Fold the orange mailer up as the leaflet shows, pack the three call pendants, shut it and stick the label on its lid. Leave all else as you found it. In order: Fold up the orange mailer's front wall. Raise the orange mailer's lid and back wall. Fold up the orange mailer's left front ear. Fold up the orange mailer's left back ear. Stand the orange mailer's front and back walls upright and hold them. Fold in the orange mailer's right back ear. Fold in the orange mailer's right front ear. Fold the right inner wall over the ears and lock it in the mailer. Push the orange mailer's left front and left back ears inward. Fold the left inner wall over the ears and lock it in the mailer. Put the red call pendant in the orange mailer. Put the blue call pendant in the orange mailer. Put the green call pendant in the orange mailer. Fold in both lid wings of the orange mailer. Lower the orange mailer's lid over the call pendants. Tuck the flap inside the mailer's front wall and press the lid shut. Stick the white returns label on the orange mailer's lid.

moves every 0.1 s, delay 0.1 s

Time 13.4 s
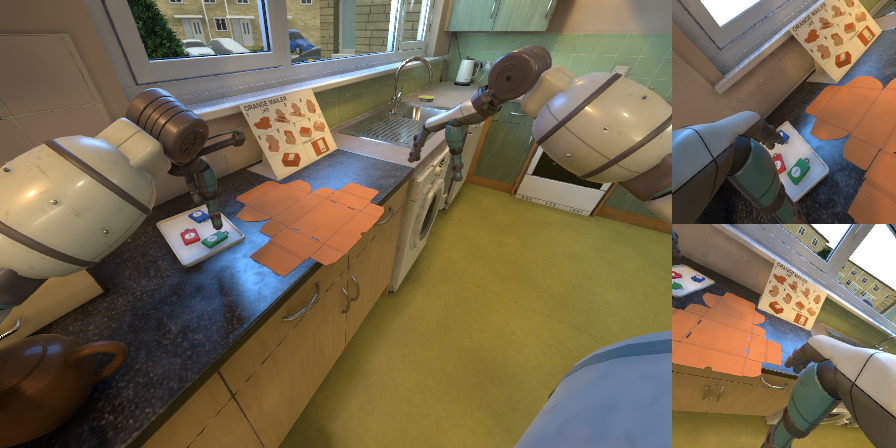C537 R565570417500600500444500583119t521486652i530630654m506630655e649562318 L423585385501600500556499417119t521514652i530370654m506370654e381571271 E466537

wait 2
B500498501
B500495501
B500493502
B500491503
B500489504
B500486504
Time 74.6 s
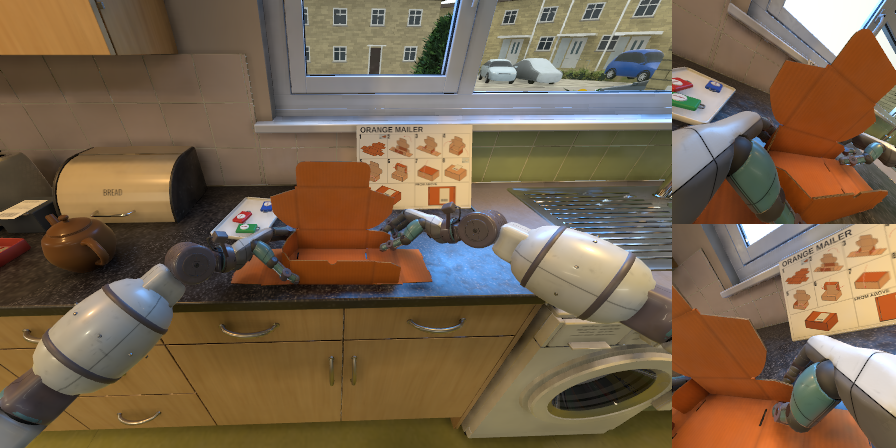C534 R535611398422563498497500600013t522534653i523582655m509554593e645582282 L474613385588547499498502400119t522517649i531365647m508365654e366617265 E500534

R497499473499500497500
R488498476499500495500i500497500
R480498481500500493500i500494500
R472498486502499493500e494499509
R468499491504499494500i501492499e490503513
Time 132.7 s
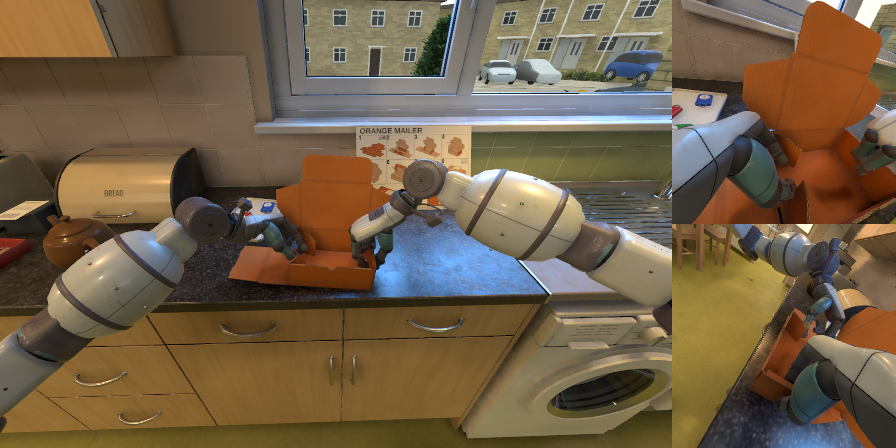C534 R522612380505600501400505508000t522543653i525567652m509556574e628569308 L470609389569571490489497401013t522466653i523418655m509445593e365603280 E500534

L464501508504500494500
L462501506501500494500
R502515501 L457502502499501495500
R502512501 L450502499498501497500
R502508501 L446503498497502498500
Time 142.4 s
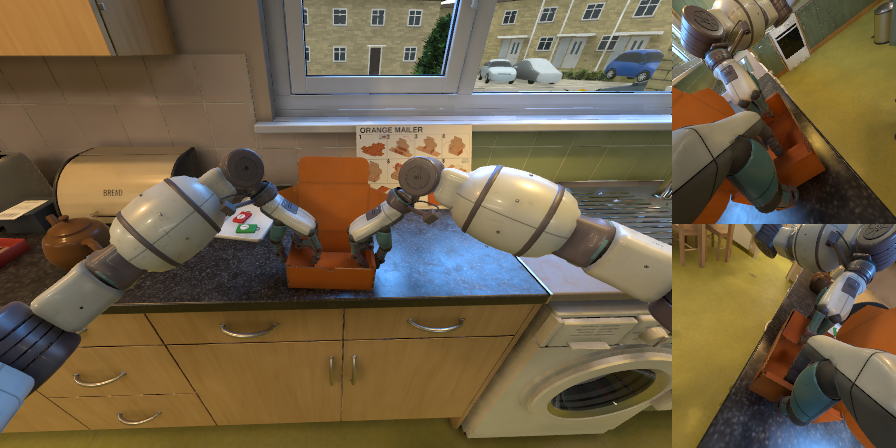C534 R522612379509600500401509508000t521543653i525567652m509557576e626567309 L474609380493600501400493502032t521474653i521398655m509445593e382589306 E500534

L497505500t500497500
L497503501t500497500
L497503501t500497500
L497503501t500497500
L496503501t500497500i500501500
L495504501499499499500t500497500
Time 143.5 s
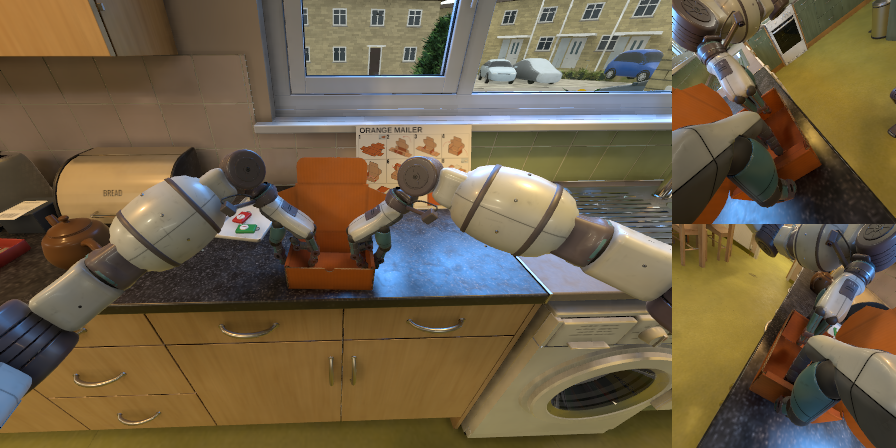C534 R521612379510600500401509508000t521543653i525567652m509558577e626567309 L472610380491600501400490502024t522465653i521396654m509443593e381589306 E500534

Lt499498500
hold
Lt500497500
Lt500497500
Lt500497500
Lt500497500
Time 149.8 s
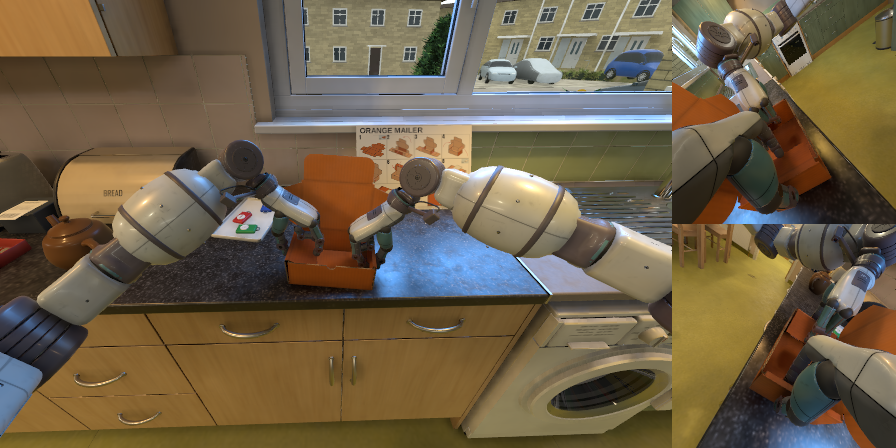C534 R522612379509600499401509508000t522543653i525566652m509557577e626567309 L477604382500600501400500503032t522476654i521401655m509445592e383589307 E500534

Lt500491499i501510499m500500497
Li505512500m499503503
Li505512499m499498508
Li505511499m499498508
Li504513498m499497509
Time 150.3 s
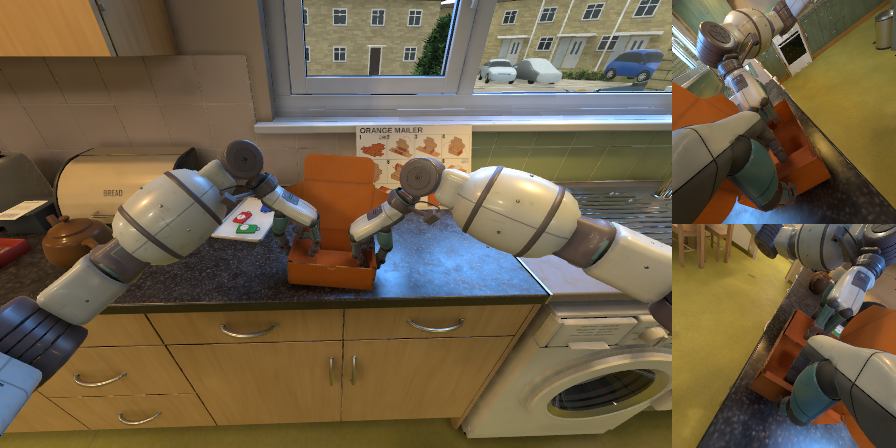C534 R522612379509600500401509508000t522543653i525566652m509557577e626567309 L477604382500600501400500503019t521471653i526417655m508446596e383589307 E500534

Li503511498m499496508
Li503507499m500496508
Li503499500m500495508
Li503491501m500495508
hold
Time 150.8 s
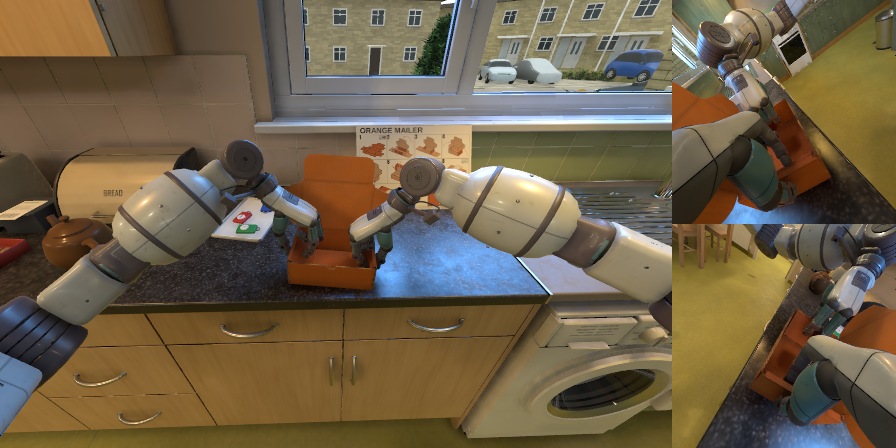C534 R522612379509600500401509508000t522543653i525566652m509557577e626567309 L477604382500600501400500503019t521471653i532423654m507439610e383589307 E500534

hold
Li496499500m500497506
hold
Li496502501m500498505
Li497504501m500507500
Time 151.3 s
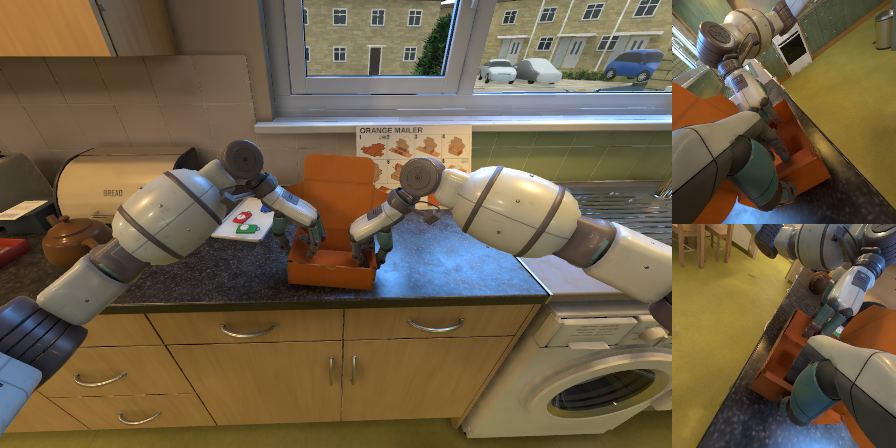C534 R522612379509600500401509508000t522543653i525566652m509557577e626567309 L477604382500600501400500503024t521471653i529417654m507435618e383589307 E500534

Li498505500m500503503
Li500504499m500493507
Li503502499m500492508
Li504498499m500491508
Li504495499m500496506
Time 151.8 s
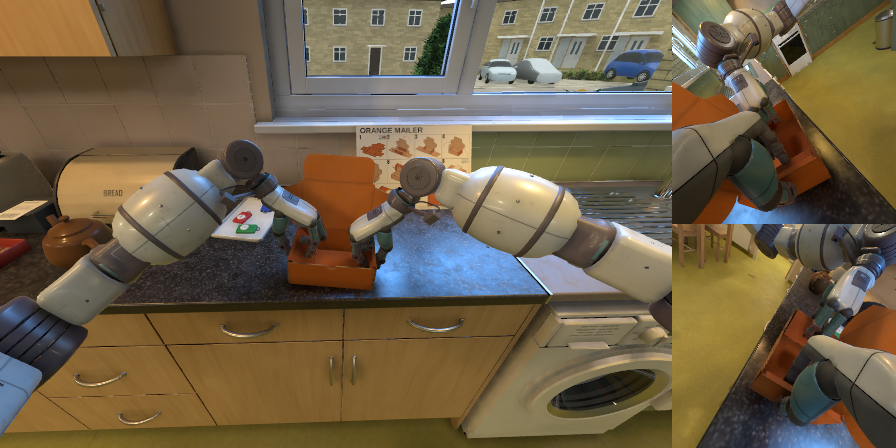C534 R522612379509600499401509508000t522543653i525566652m509557577e626567309 L477604382500600501400500503025t521471653i529420655m507432626e383589307 E500534

Li504494499m500497505
Li503495500m500498505
hold
hold
L501505501
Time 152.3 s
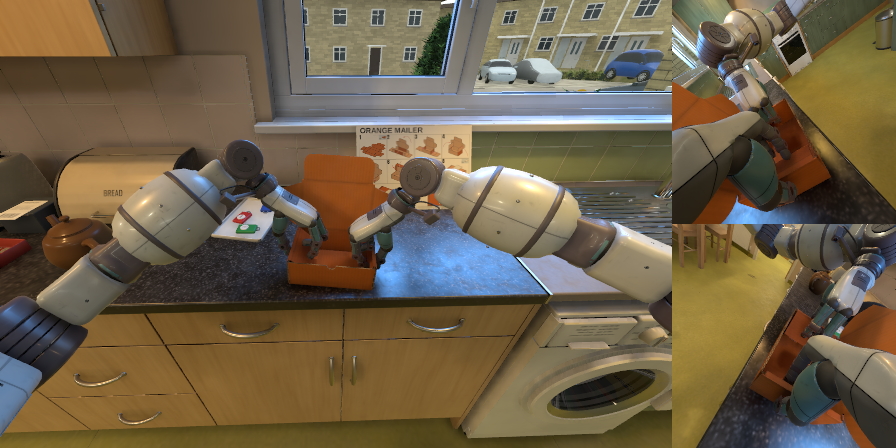C534 R522612379509600500401509508000t522543653i525566652m509557577e626567309 L477604382500600501400500503030t521471653i534413654m507427634e383589307 E500534

L501509501500501499500
L500511501
L500511501500501500500
L501511501500501500500
L502512502499502500500
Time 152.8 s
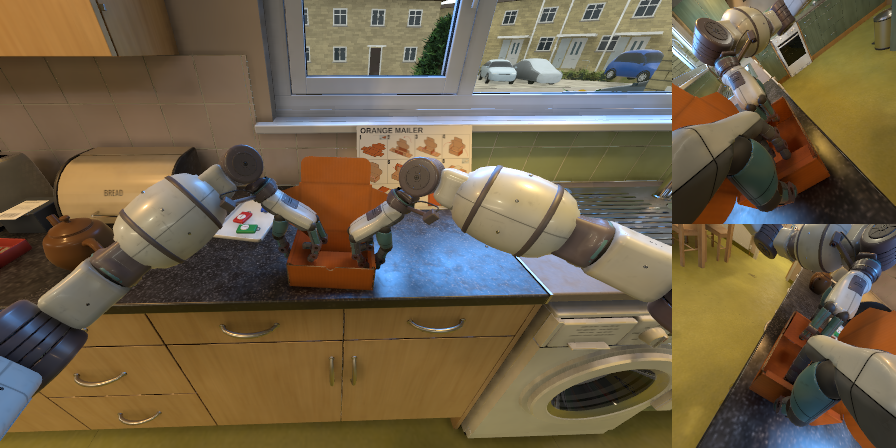C534 R522612379509600500401509508000t522543653i525566652m509558577e626567309 L476607382500600501400500504030t521471653i534413654m507427634e384590306 E500534

L501512502
L500512502
L498512501i496505500m499498504
L496512501m498498504
L495511501500500500500m498498504
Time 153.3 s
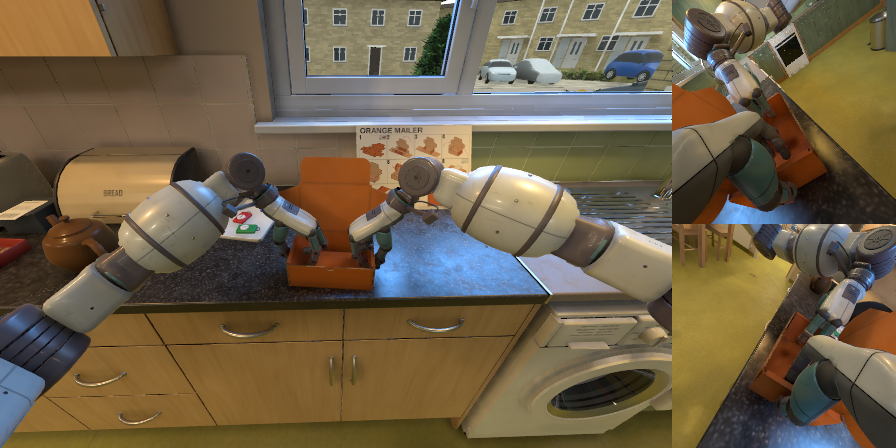C534 R522612379509600500401509508000t522543653i525566652m509558577e626567309 L476612383500600500400500506029t521470653i532415654m507426636e384592306 E500534

L494511501m499498504
Lm500499504
Lm502501503
Lm503504502
Lm502506502
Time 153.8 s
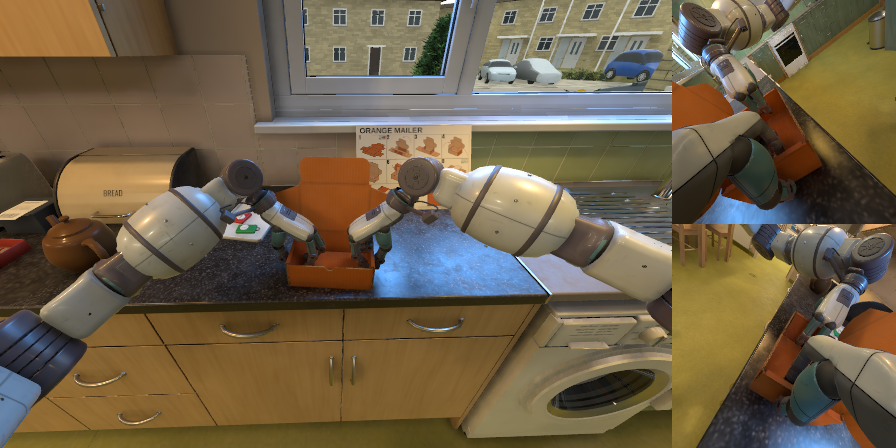C534 R522612379509600500401509508000t522543653i525566652m509558577e626567309 L474615383501600500400501506027t522466653i530417654m506421642e383593305 E500534

Li500501501m502507501
Lt501489501i501509500m499507501
Lt502479496i501515496m499511495
Li500515496m498511494
Li500515495m499511493
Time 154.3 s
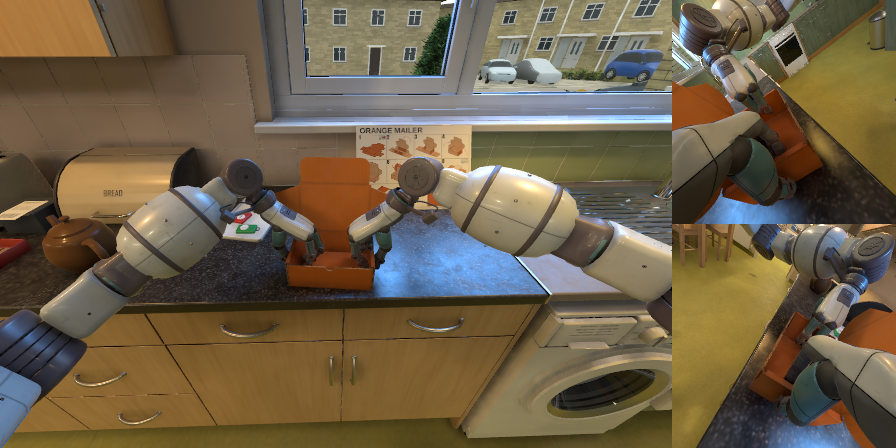C534 R522612379509600500401509508000t522543653i525566652m509558577e626567309 L474614383500600500400500506019t522463654i531423654m507424644e383593305 E500534

Li500514495m500510495
Lt502484495i500514495m500508496
Li499514494
hold
hold
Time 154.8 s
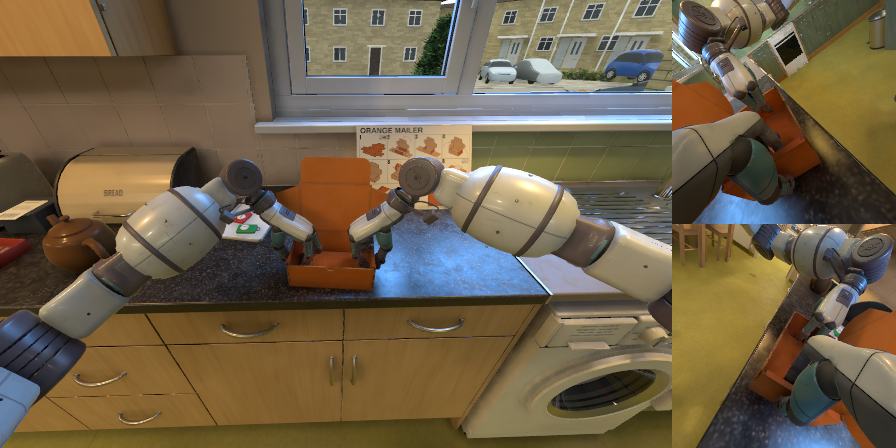C534 R522612379509600500401509508000t522543653i525566652m509558577e626567309 L474615383500600500400500506006t522459652i532433651m506432641e383593304 E500534

Lm500504498
L502501501m500505497
Lm501506496
Li499507497m501507495
Lt498510500i500492501m498489506
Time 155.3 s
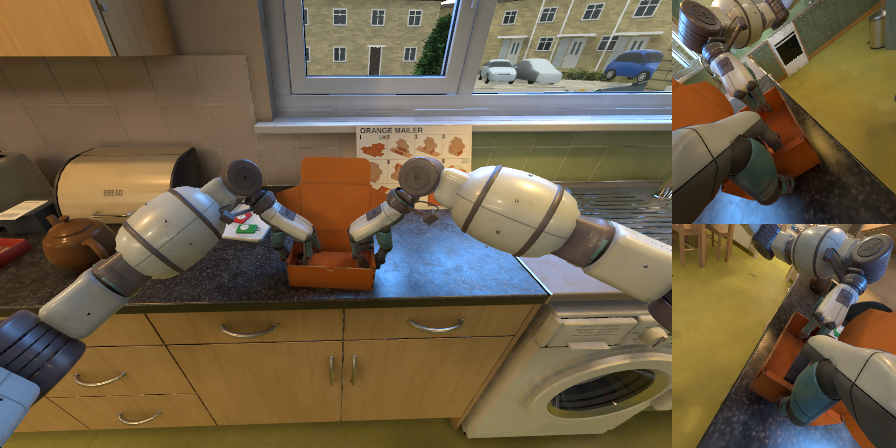C534 R522612379509600500401509508000t522543653i525566652m509558577e626567309 L474615383500600500400500506005t522459652i531435650m505433640e383593304 E500534

Lt497516500i499493500m498488507
Lt498518501i499493500m499488507
Lt498514500i499490501m501496504
Lt500502500i500490503m502504502
Lt500496500i500495502m502507501
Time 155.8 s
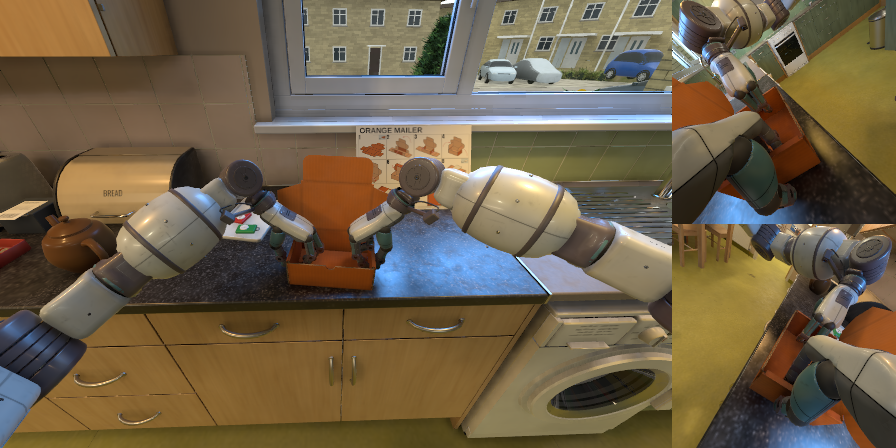C534 R522612379509600500401509508000t522543653i525566652m509557577e626567309 L474615383500600500400500506035t519478652i530421652m505422648e383593304 E500534

Li500500502m501506501
Li499503501m500502502
Lt500498500i499504501m500499503
Li499502501m500498503
Li500499501m500498503
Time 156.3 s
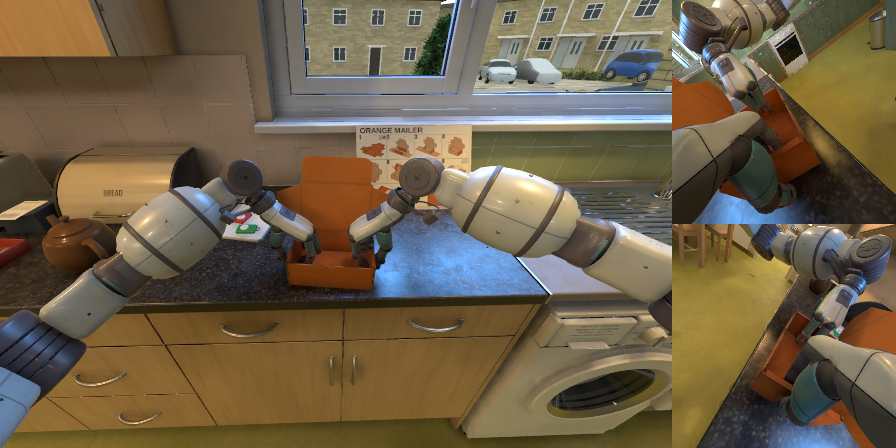C534 R522612379509600500401509508000t522543653i525566652m509557577e626567309 L474615383500600500400500506027t519472653i530423654m506426652e383593304 E500534

Li501496501
Li501493500
Li502493499
L501497500i501493499
L502490500i501496499
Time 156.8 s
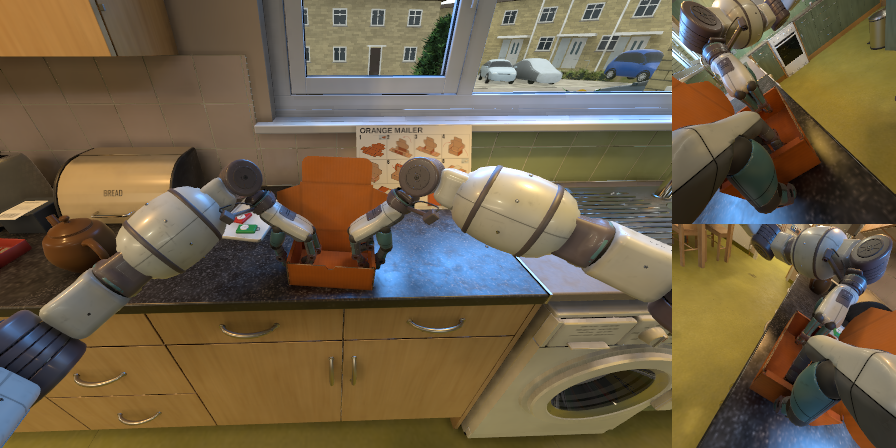C534 R522612379509600500401509508000t522543653i525566652m509557577e626567309 L474615383500600500400500506031t519472653i531416654m506425654e383593304 E500534

L502483500500501500500i499501500
L502481500i499505500
L501482500i499505501m500500501
L501482500
L501485501
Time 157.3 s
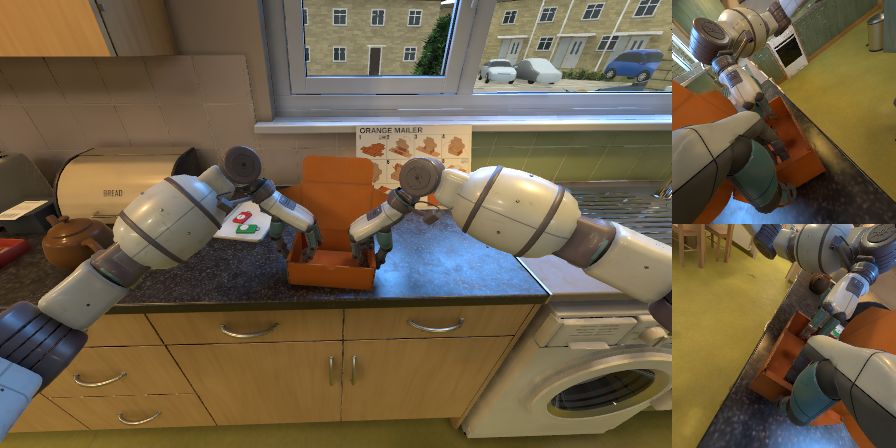C534 R522612379509600500401509508000t522543653i525566652m509557577e626567309 L475606382500600500400500507029t519472653i530419654m505425654e383590307 E500534

Lm500501500
L500499501
Rt503529488i503483492
hold
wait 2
Lt502496500i493498500m502522468
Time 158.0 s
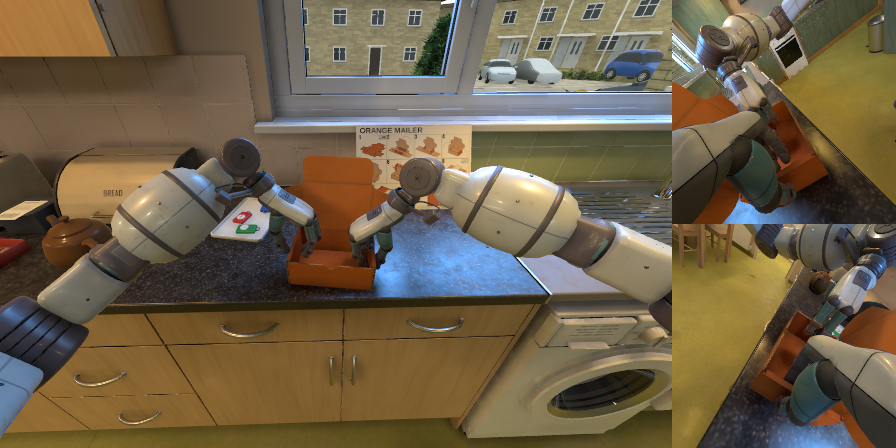C534 R522612379509600500401509508000t522543653i525566652m509557577e626567309 L475603382500600500400500506029t519472653i530419655m506426654e384589308 E500534

Li493500500m503520439
Lt502490499i495507498
Rt503526490 Lt502483497i500514496
hold
Lt499502501i498491502
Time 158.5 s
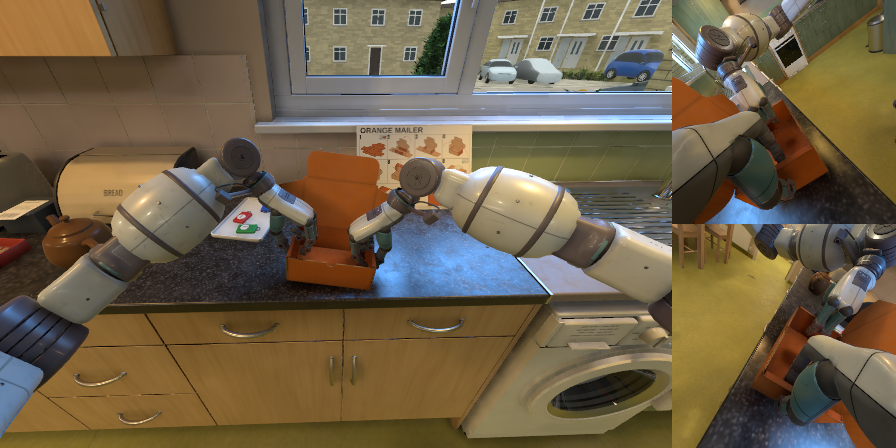C534 R522612379508600499401508508000t522544653i525568652m509557577e626568309 L475604382500600500400500507007t522465653i525430651m508445594e384589308 E500534

Lm500501498
Lt499503501i498488503
hold
Li500499500
hold
Lt500499499
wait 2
Lt500499500
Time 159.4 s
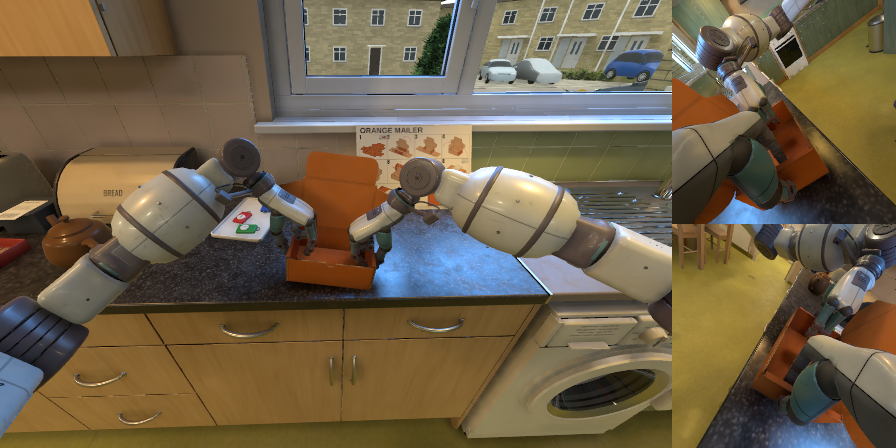C534 R522612379508600499401508508000t522545653i525568652m509557577e626568309 L475604382500600500400500506016t521468653i523417655m508446593e384589307 E500534

hold
Lt500498500
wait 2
R501505500t502521492i502486495 L498503501t500499500i500503500
R500505500t502516494i502490497 L496506501t500499500i500504500
R499505500t502513496i501493498 L495509501t499500500i500505500
R499505500t502511497i501495499 L494510501t500501500i501505500
R499505500t501510497i500497499 L494510502i501505500
R499505500t501510497i500498500 L494509502i500505500e494500497
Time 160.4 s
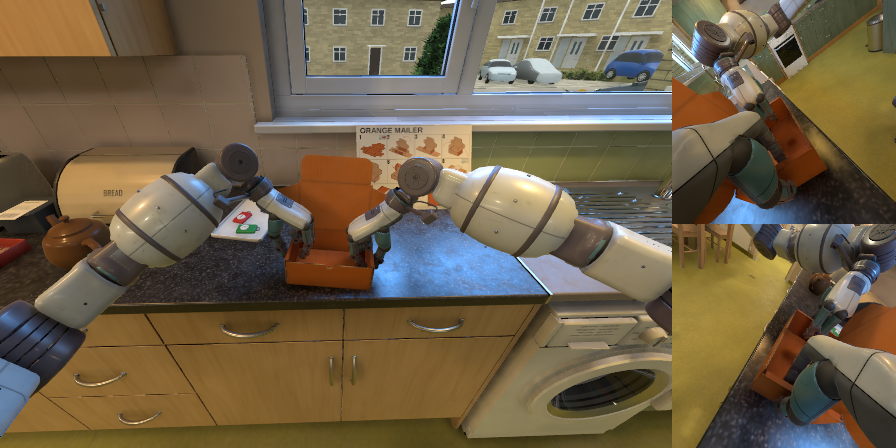C534 R521612379509600499401509508000t522543653i525568653m509557577e625567309 L473607383500600500400500507013t521468653i524423655m508445593e383590306 E500534

Rt501509497i500499500 L496509502i500505500
Ri500501500 L497509501i500505500
Rt501509498 L499510501i501505500m500500501
L498513501i501505500
Rt501508498 L498515501i501505500
